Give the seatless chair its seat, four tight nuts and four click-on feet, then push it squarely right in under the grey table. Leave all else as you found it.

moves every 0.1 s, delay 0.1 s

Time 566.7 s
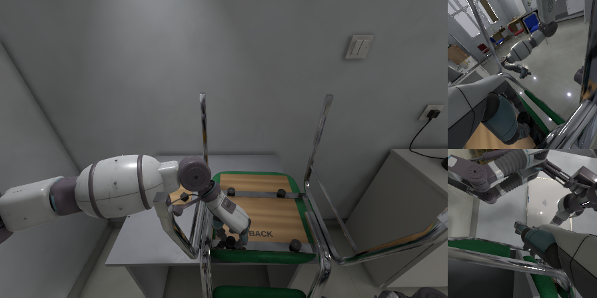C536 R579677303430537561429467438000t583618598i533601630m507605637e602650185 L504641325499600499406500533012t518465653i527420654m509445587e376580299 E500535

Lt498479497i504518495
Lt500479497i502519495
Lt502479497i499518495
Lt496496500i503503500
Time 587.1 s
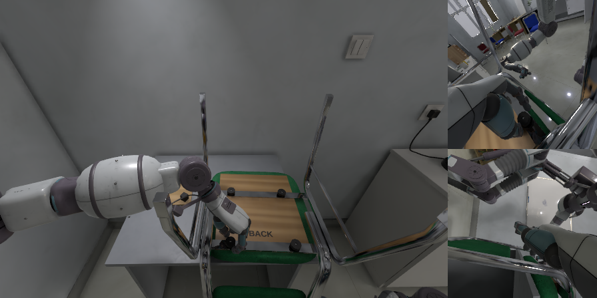C536 R579677303430537561429467438000t583618598i533601630m507605637e602650185 L504641325499600499406499533010t505463653i539420654m509445587e376580299 E500535

Lt514504500i486497500
Lt508495499i493506499
Lt503486497i499514497
Lt502482496i502518496
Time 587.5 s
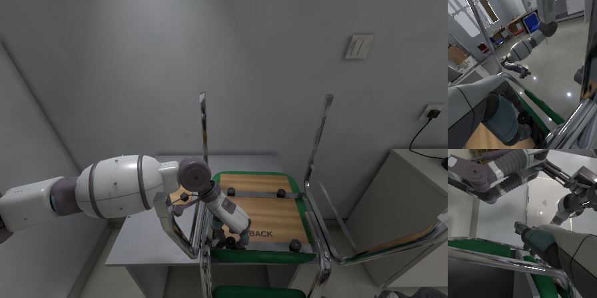C536 R579677303430537561429467438000t583618598i533601630m507605637e602650185 L504641325499600499406500533015t522467653i523418654m509445587e376580299 E500535

Lt498483496i503517496
L500500500
Lt497483496i505517495
Lt496482496i505517495
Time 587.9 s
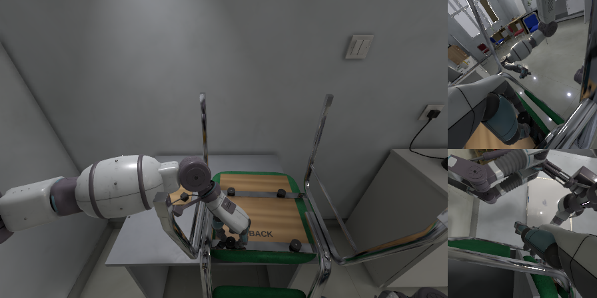C536 R579677303430537561429467438000t583618598i533601630m507605637e602650185 L504641325499600499406500533012t520465653i524419654m509445587e376580299 E500535

Lt496481496i505518495
Lt497479496i504518495
Lt499479497i503519495
Lt501479497i501519495
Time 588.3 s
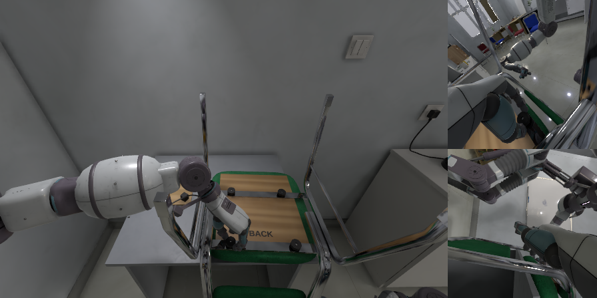C536 R579677303430537561429467438000t583618598i533601630m507605637e602650185 L504641325499600499406500533008t510462653i534422654m509445587e376580299 E500535

Lt504480497i499518495
Lt497499500i504501500
Lt496502500i505497500
Lt497504500i504496500
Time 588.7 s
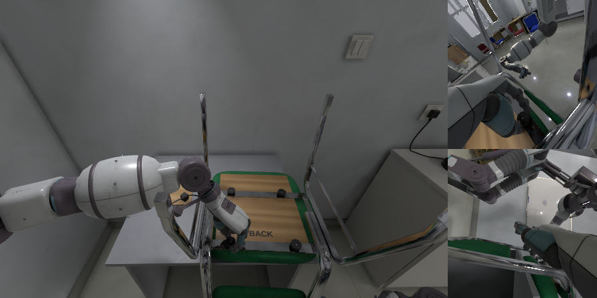C536 R579677303430537561429467438000t583618598i533601630m507605637e602650185 L504641325499600499406499533000t503457652i541427654m509445587e376580299 E500535

Lt502507500i498493500
Lt511510500i490491500
Lt517510500i484491500
Lt516507500i484494500
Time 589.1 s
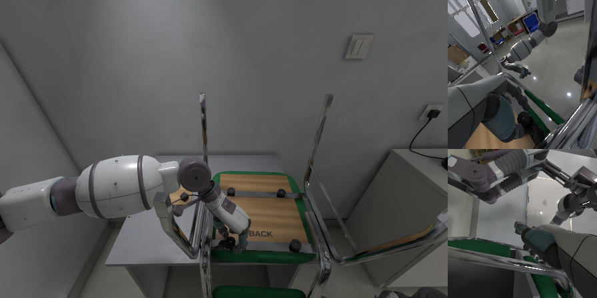C536 R579677303430537561429467438000t583618598i533601630m507605637e602650185 L504641325499600499406499533013t509465653i536418654m509445587e376580299 E500535

Lt510499500i490502500
Lt505489498i497511498
Lt503482497i501518497
Lt499484497i503517496
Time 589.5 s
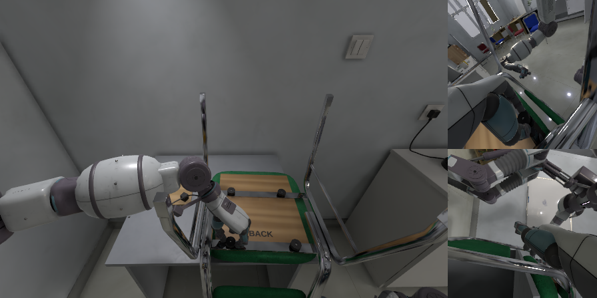C536 R579677303430537561429467438000t583618598i533601630m507605637e602650185 L504641325499600499406500533013t522465652i523419654m509445587e376580299 E500535

Lt498485497
Lt497484496i504516495
Lt497483496i505516495
Lt497482496i505517495
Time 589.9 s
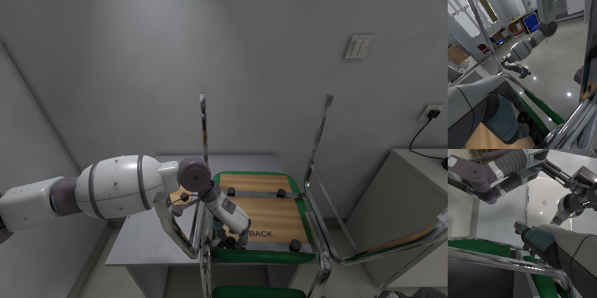C536 R579677303430537561429467438000t583618598i533601630m507605637e602650185 L504641325499600499406500533011t518464653i526420654m509445587e376580299 E500535

Lt498481496i505517495
Lt499480497i504518495
Lt501480497i502518495
Lt502481497i499518495
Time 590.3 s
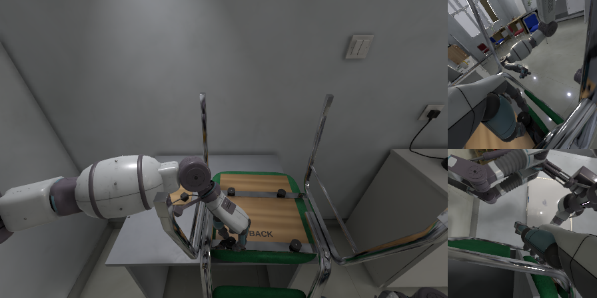C536 R579677303430537561429467438000t583618598i533601630m507605637e602650185 L504641325499600499406499533004t509459653i536424654m509445587e376580299 E500535

Lt496498500i503502500
Lt495501500i504499500
Lt496503500i505497500
Lt500504500i501495500
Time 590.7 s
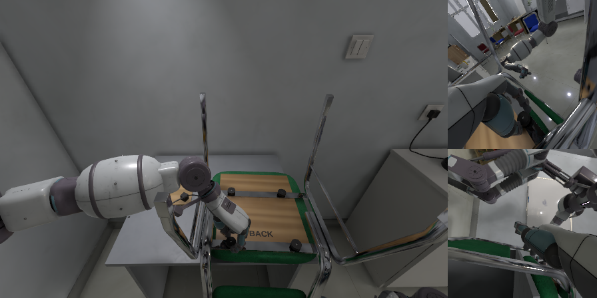C536 R579677303430537561429467438000t583618598i533601630m507605637e602650185 L504641325499600499406499533002t502458653i541426654m509445587e376580299 E500535

Lt507508500i493492500
Lt515510500i486491500
Lt517509500i483493500
Lt513503500i488498500
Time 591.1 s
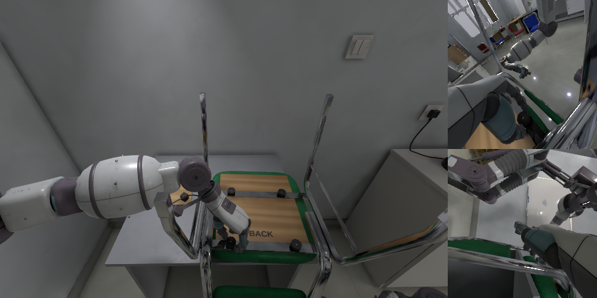C536 R579677303430537561429467438000t583618598i533601630m507605637e602650185 L504641325499600499406500533016t513467653i532416654m509445587e376580299 E500535

Lt507493499i495507499
Lt503484497i500516497
Lt502482496i502517496
Lt498485497i503516496
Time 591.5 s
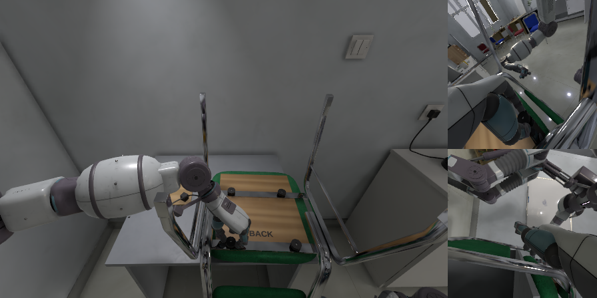C536 R579677303430537561429467438000t583618598i533601630m507605637e602650185 L504641325499600499406500533012t522464652i524419654m509445587e376580299 E500535

Lt497485496i503516495
Lt496484496i504517495
Lt496483496i505517495
Lt497482496i506518495
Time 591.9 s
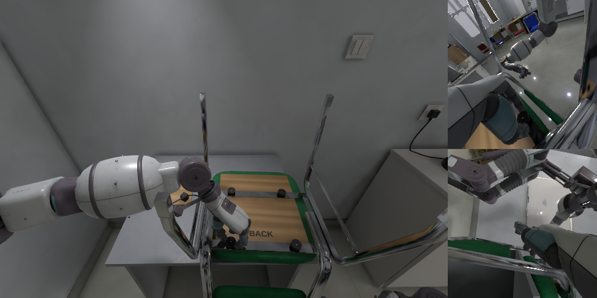C536 R579677303430537561429467438000t583618598i533601630m507605637e602650185 L504641325499600499406500533011t518464653i527419654m509445587e376580299 E500535

Lt498480497i505519495
Lt499480497i502519495
Lt501479497i500519495
Lt502480497
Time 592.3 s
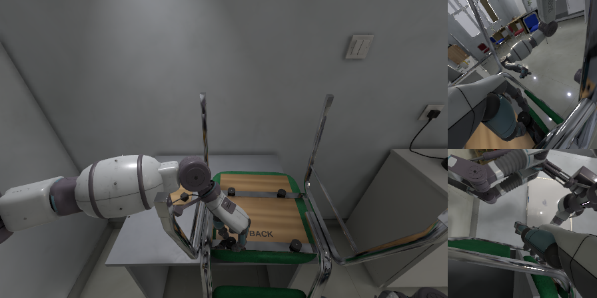C536 R579677303430537561429467438000t583618598i533601630m507605637e602650185 L504641325499600499406499533006t510460653i537424655m509445587e376580299 E500535

Lt493497500i503501500
L501502500t492500499i504497500
Lt495502499i503496500
Lt503507499i497493500
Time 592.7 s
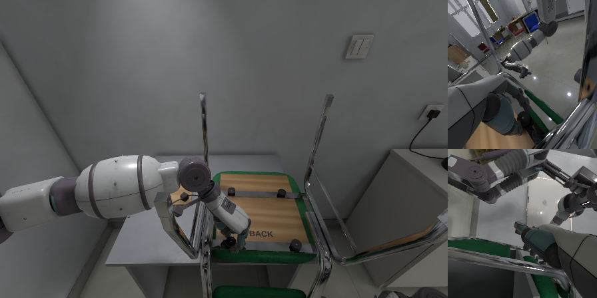C536 R579677303430537561429467438000t583618598i533601630m507605637e602650185 L504641325499600499406499533003t502458653i542425654m509445587e376580299 E500535

Lt512510500i489491500
Lt517509500i483491500
Lt515505500i485496500
Lt509497499i492504499
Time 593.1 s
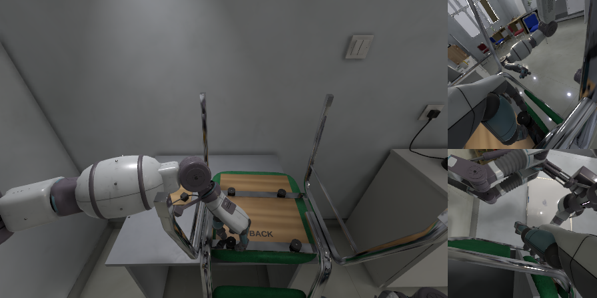C536 R579677303430537561429467438000t583618598i533601630m507605637e602650185 L504641325499600499406500533018t516468653i528415655m509445587e376580299 E500535

Lt505488498i499513498
Lt503482496i502517496
Lt498485497i502517496
Lt498485496i503516495
Lt497484496i504517495
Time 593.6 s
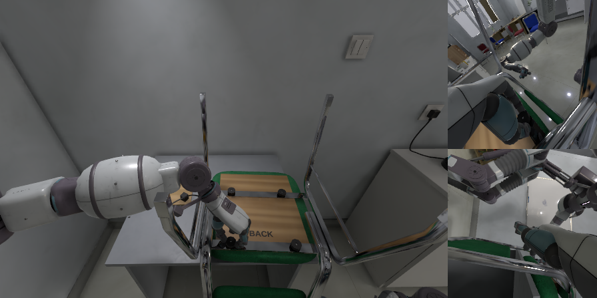C536 R579677303430537561429467438000t583618598i533601630m507605637e602650185 L504641325499600499406500533012t521464653i524419654m509445587e376580299 E500535

Lt496483496i505517495
Lt496482496i506518495
Lt495481496i506519495
Lt494480497i504519495
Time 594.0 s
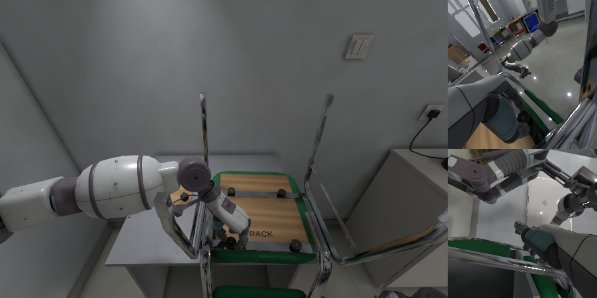C536 R579677303430537561429467438000t583618598i533601630m507605637e602650185 L504641325499600499406499533010t519463653i531420655m509445587e376580299 E500535

Lt495479497i501520495
hold
Lt500485497i499515496
Lt495491498i501508498
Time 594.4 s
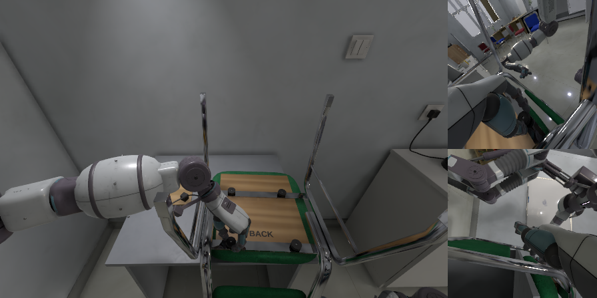C536 R579677303430537561429467438000t583618598i533601630m507605637e602650185 L504641325499600499405499533006t513461655i538424655m509445587e376580299 E500535

Lt489497498i504500499
Lt489500498i504496500
Lt497504499i499492500
Lt509509499i491490500
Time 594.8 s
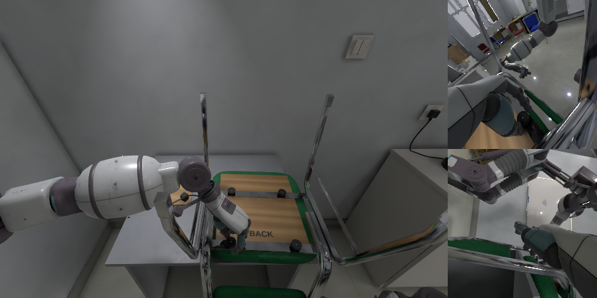C536 R579677303430537561429467438000t583618598i533601630m507605637e602650185 L504641325499600499406499533004t502459653i543424654m509445587e376580299 E500535

Lt517510500i484491500
Lt516507500i484494500
Lt497498500i502501500m500500501
Lt500500501i499500500m500501505
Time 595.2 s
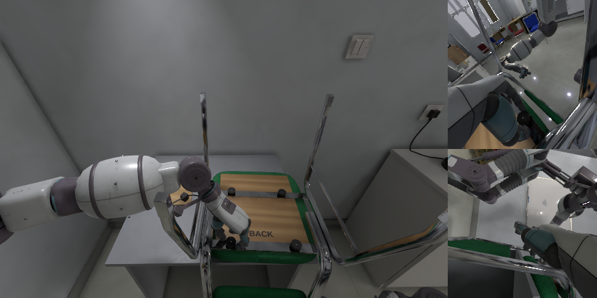C536 R579677303430537561429467438000t583618598i533601630m507605637e602650185 L504641325499600499406500533019t519469653i526414654m509445587e376580299 E500535

Lt504502500i496499500m500501506
Li492498500
L502499500
L503498500
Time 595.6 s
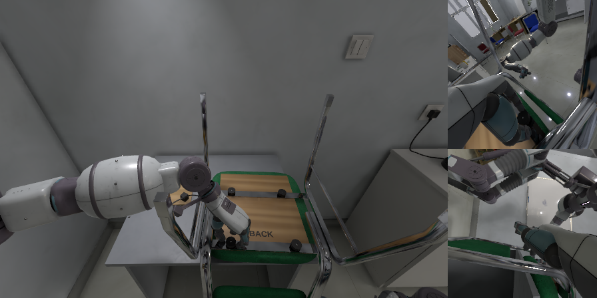C536 R579677303430537561429467438000t583618598i533601630m507605637e602650185 L504641325499600499406500533020t521470653i523414655m509446593e376580299 E500535

L503500500i499500500
L501503500
L500505500
L499504500
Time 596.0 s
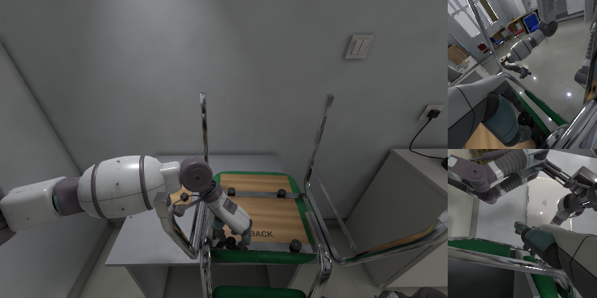C536 R579677303430537561429467438000t583618598i533601630m507605637e602650185 L505642325499600499406500533021t522471653i522413654m509446593e377581300 E500535

L500500500
hold
Li500501500
hold
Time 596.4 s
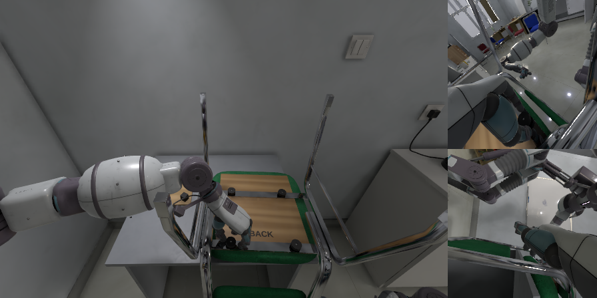C536 R579677303430537561429467438000t583618598i533601630m507605637e602650185 L505642325499600499406500533020t522471653i522414655m509446593e377581300 E500535

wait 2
L499500500
Lt500498500i500501500
Lt500495500i501504500
Lt500495500
Lt499500500i501504500
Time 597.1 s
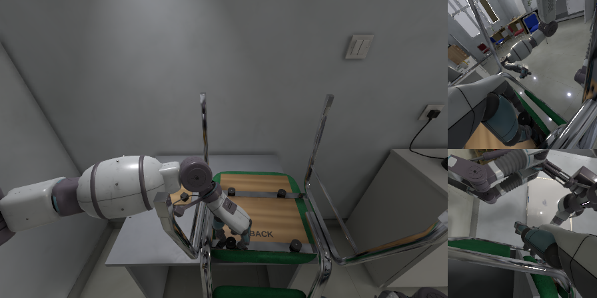C536 R579677303430537561429467438000t583618598i533601630m507605637e602650185 L504642325499600499406500533018t522469653i523415655m509446593e377581299 E500535

Li500504500
Li500504500
Lt501491498i501506498m500500499
Lt502475493i503519493m500500497
Lt504462487i505532487m500501496
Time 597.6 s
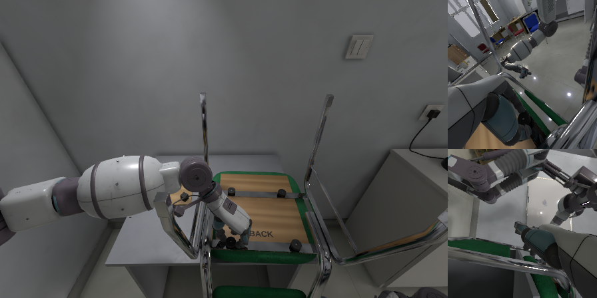C536 R579677303430537561429467438000t583618598i533601630m507605637e602650185 L504642325499600499406499533015t521468653i524420654m509446592e377581299 E500535

Lt504460484i506535485m500500496
Lm500500496
Lt505461485m500500496
Lm500500496
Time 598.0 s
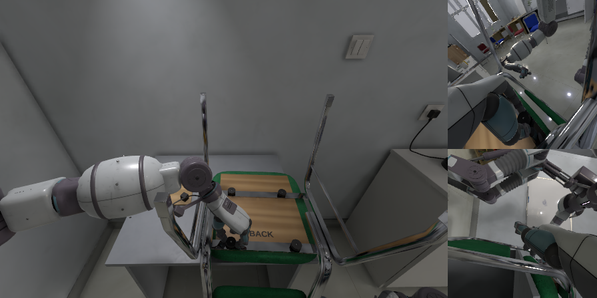C536 R579677303430537561429467438000t583618598i533601630m507605637e602650185 L504642325499600499406500533012t521465653i525420654m509446587e377581299 E500535

Li505536485m500500496
hold
L501499499500501500500m500500496
L501500499500506500500
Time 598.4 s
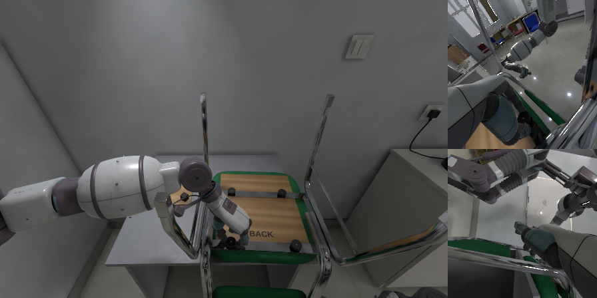C536 R579677303430537561429467438000t583618598i533601630m507605637e602650185 L504642325499600499406500533012t521465653i525420654m509446583e377581299 E500535

L501500500500512500500
L501499500500515500500t506461485m500499498
L501499500500516500500
L501500500500516500500
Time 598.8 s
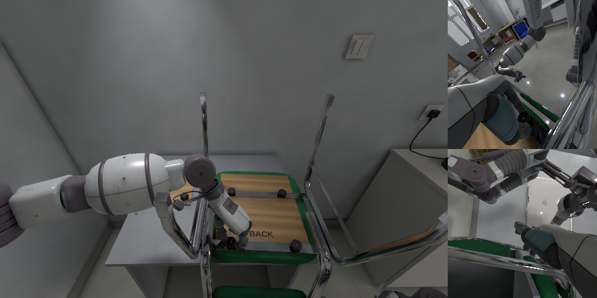C536 R579677303430537561429467438000t583618598i533601630m507605637e602650185 L504642325499600499412500548012t523465653i524421654m509445579e380581301 E500535

L501500500500516500500
L501500499500516500500e514497510
L502500499500516500500t499462485m500499500
L501500499500516501500
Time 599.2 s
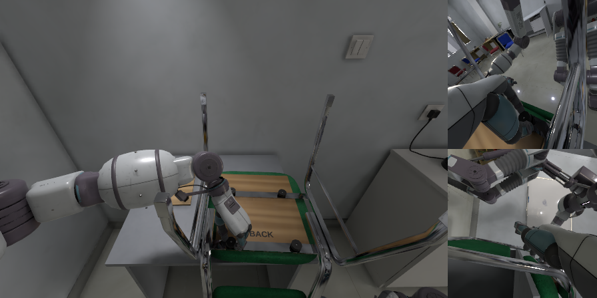C536 R579677303430537561429467438000t583618598i533601630m507605637e602650185 L505642325500600500423500564011t528465653i524421654m509445579e385582305 E500535

L501500499500516501500t495463485
L502500499500516500500
L502500499500516500500
L502500499500517500500
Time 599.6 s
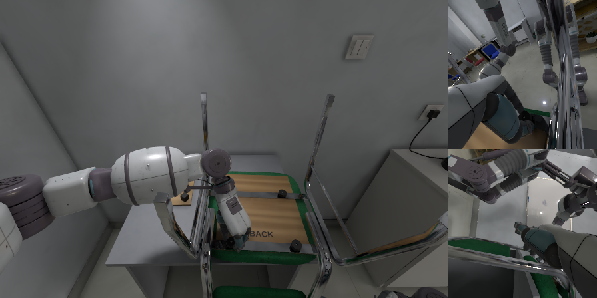C536 R579677303430537561429467438000t583618598i533601630m507605637e602650185 L505642325500600500441500581011t530464653i523421654m509444579e390581308 E500535

L502500499500517501500t492463485i507535484e517495511
L502500499500517501500
L502500499500516501500t490464485
L501499499500513500500
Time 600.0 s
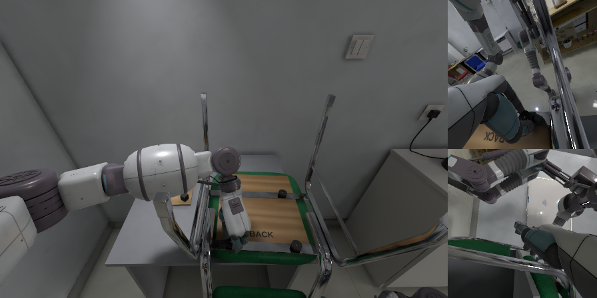C536 R579677303430537561429467438000t583618598i533601630m507605637e602650185 L505642325499600500460500592010t531463653i523421654m509444579e396580312 E500535

L501499499500509500500
L501500499500507500500t489464485i507536484
L501500499500507501500
L501499499500507501500t488464485
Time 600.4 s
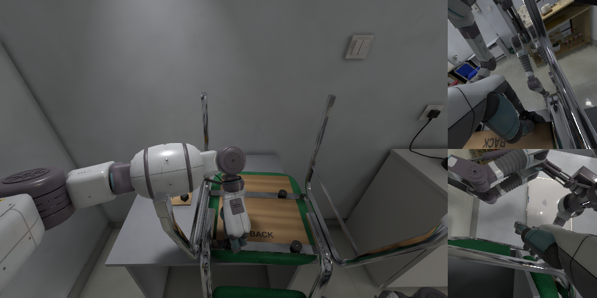C536 R579677303430537561429467438000t583618598i533601630m507605637e602650185 L505642325500600500470500595010t531463653i523421654m509444579e400580313 E500535

L501500499500507500500
L501500499500507500500t487464485
L501499499500507500500
L501500499500507500500t486464484i507536483
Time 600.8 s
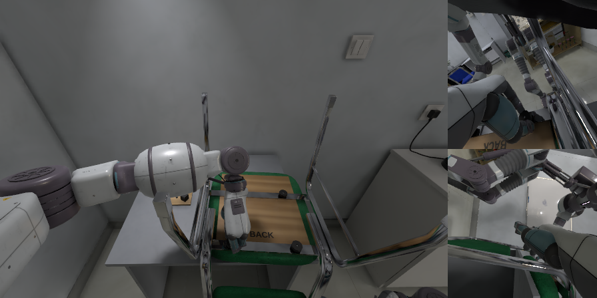C536 R579677303430537561429467438000t583618598i533601630m507605637e602650185 L505642325499600500478500598010t531464653i523421654m509444579e402580314 E500535

L501500499500507500500
L501499499500507500500t485464485i507537483e506495504
L501500499500506500500
L501500499500505500500
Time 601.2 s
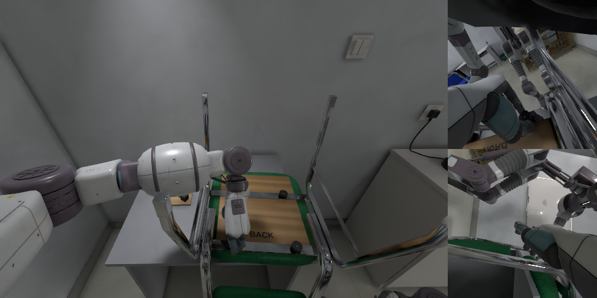C536 R579677303430537561429467438000t583618598i533601630m507605637e602650185 L505642325500600500485500599011t529464653i523421654m509444579e403580315 E500535

Lt485464485
hold
hold
L500500500500500500500
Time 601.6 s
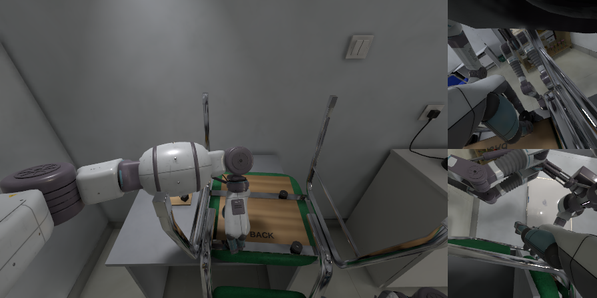C536 R579677303430537561429467438000t583618598i533601630m507605637e602650185 L505642324500600500486500599011t528464653i523421654m509444579e404579316 E500535

Lt486464484
hold
hold
Lt495478493i504524491
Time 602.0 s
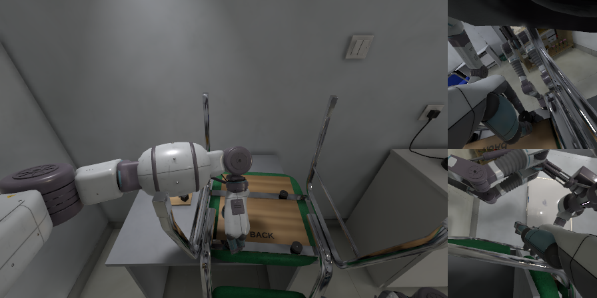C536 R579677303430537561429467438000t583618598i533601630m507605637e602650185 L505642325500600500485500599011t525464653i523421654m509444579e403579315 E500535

Lt499496499i501504499
Lt501500500i500499500
Lt499500500
Lt499500500
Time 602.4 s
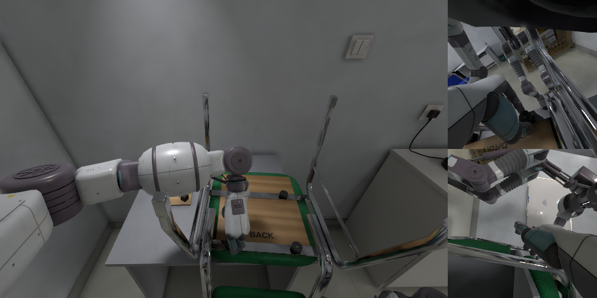C536 R579677303430537561429467438000t583618598i533601630m507605637e602650185 L505642325500600500486500599014t527466653i523419654m509444579e404579316 E500535

Lt499501500i500500499
Lt499504500i500497500
Lt496506499i499494500m500501506
Lt495505500i499494501m500502509
Lt496502500i499497501m500502509
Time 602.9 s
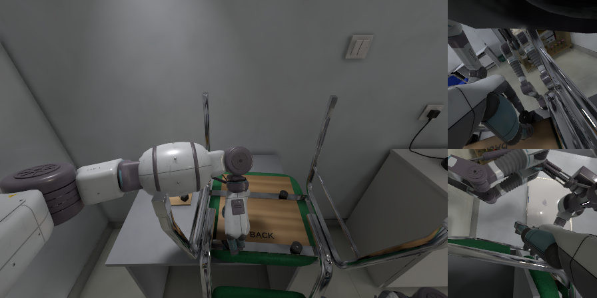C536 R579677303430537561429467438000t583618598i533601630m507605637e602650185 L505642325500600500486500599019t526470653i523416654m509445580e404579316 E500535

L500497500500501500500m500500507
L500490501501502500500t499499500i500501500m500499505
L499481503501501498500m500500503
L497469507501499495500m499500502
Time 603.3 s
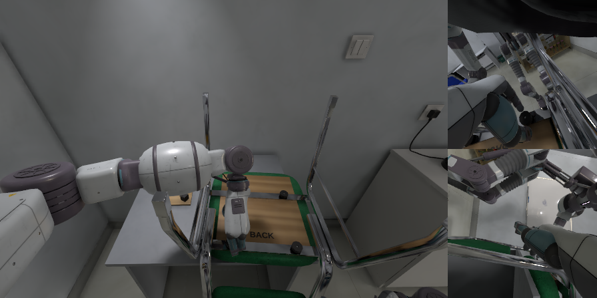C536 R579677303430537561429467438000t583618598i533601630m507605637e602650185 L505640325500600500488500599022t522472653i522412655m509446591e404578316 E500535

L493460513501497491500e481483497
L490454520502496487500
L488454524502495484500
L486457526502494484500
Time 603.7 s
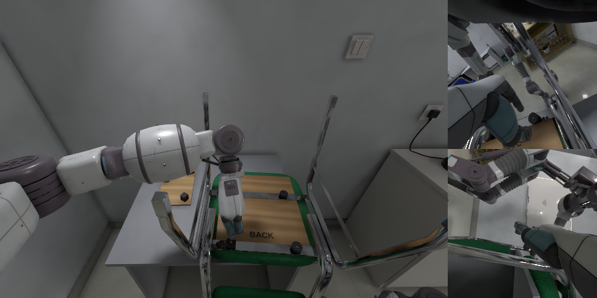C536 R579677303430537561429467438000t583618598i533601630m507605637e602650185 L503625330511599503485499599022t522471653i522413655m508446592e397572315 E500535

L483461528502493485500e470491486
L477469529502490489500
L470477531501487493500
L465484533500485497500
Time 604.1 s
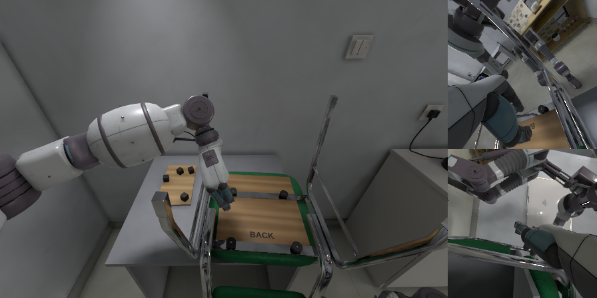C536 R579677303430537561429467438000t583618598i533601630m507605637e602650185 L497608341530595508474500597022t522471653i522413655m508446592e384569309 E500535

L462490535500483499500e475492484
L461494535500482500500e476492484
L462499534501483500500e478494484
L463509531501486500500e482500486
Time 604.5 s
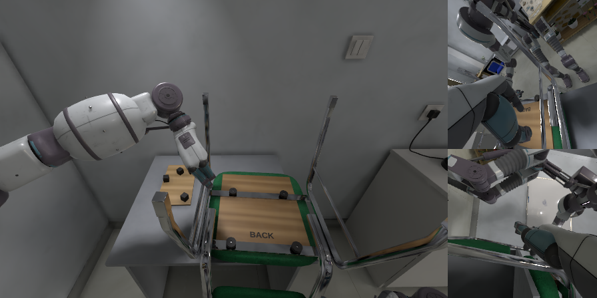C536 R579677303430537561429467438000t583618598i533601630m507605637e602650185 L482603356530594516452501588022t522471653i522413655m508446592e374566302 E500535

L465519529501487500500e485504487
L466528527500489500500e488508487
L469533526500489500500e491510489
L472538525500488500500e493512490
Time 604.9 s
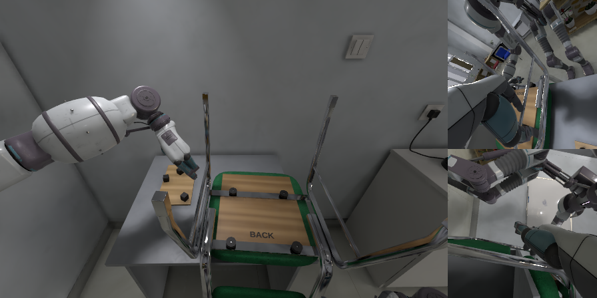C536 R579677303430537561429467438000t583618598i533601630m507605637e602650185 L466609368527594521436501577022t522471653i522413655m508446592e368567297 E500535

L478542524501487501500e495514491
L484542524501485501500e498515493
L489545522501485500500e500517494
L493545518501487500500e502517495
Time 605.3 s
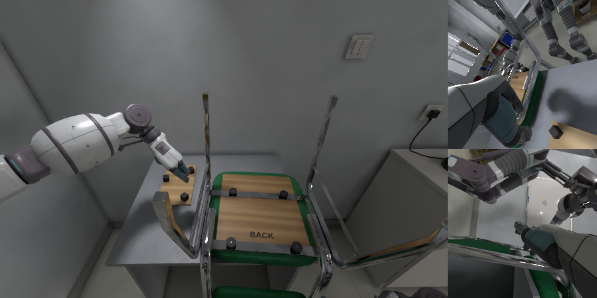C536 R579677303430537561429467438000t583618598i533601630m507605637e602650185 L456626379522594526423501564022t522471653i522413655m508446592e367573293 E500535

L495541512501490500500e503515497
L498531506
L500520502501498500500
hold
